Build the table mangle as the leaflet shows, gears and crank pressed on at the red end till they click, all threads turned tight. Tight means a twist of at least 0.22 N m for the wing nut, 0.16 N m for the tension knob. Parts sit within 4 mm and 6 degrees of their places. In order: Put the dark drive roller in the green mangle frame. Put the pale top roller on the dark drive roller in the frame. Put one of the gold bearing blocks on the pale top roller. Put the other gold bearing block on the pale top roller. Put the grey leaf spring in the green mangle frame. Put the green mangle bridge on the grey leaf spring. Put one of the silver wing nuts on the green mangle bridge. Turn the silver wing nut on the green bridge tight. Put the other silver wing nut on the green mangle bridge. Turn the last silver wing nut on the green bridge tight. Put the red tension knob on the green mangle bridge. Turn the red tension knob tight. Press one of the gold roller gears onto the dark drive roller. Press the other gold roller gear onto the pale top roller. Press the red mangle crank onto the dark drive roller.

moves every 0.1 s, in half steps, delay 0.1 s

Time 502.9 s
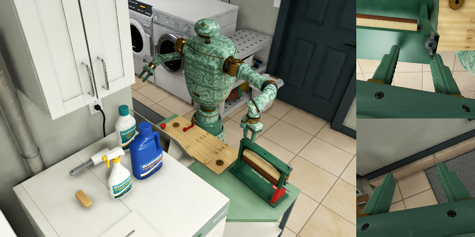C538 R423810773436565458445500583062e526767819 L598764538499600500449500586046e630721602

L487500446
L461500458
L445500481
L446500511
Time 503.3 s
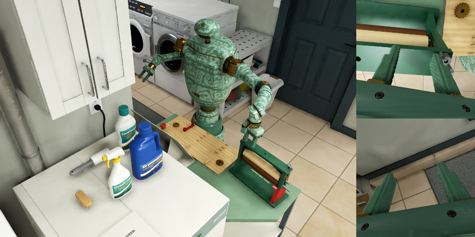C538 R423810773436565458445500583062e526767819 L592764530500600501449499586045e618720597

L464500535
L495498551
L521498553
L543500530
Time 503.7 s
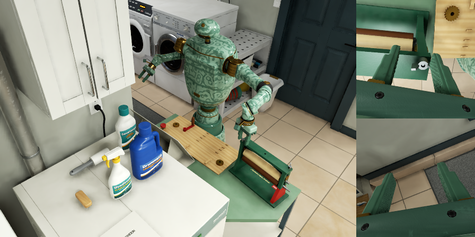C538 R423810773436565458445500583062e526767819 L590764538500600499449501586045e627721600

L551500505
L535500494
hold
hold
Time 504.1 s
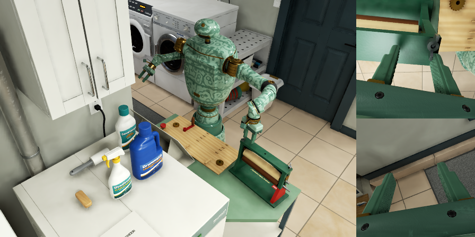C538 R423810773436565458445500583062e526767819 L596764539499600500449500586046e630722602

hold
L482500505
L464500510
L463500512
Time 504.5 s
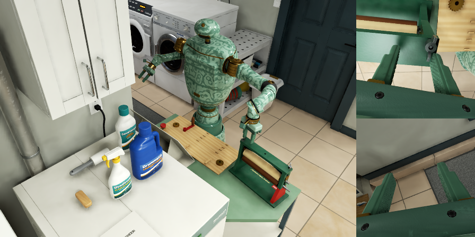C538 R423810773436565458445500583062e526767819 L594764539500600500449500586045e630722602

L476498511500498500500
hold
hold
L500500500
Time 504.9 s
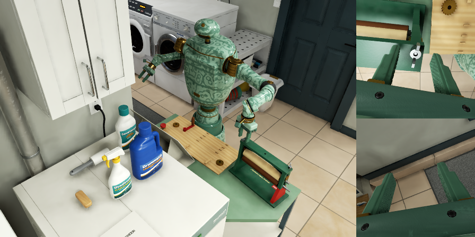C538 R423810773436565458445500583062e526767819 L590764541500600500448500585045e629722601

L500500500500500500460
L500500500500500500460
L500500500500500500469
hold
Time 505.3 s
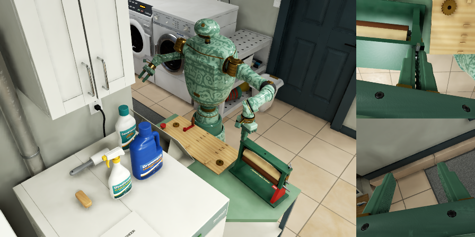C538 R423810773436565458445500583062e526767819 L590764541500600500448500585003e629722601

L500500500500514500500
L500500500500540500500
L500500500500558500500
L500500500500566500500
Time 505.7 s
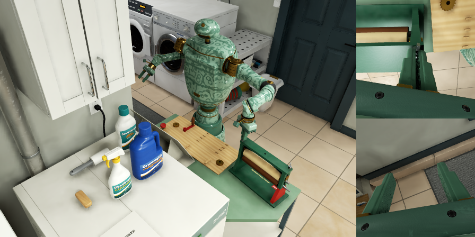C538 R423810773436565458445500583062e526767819 L590764541500600500470500595003e629722601

L500500500500566500500
L499500502500566500500
L499500502500566500500
L499500502502566501500
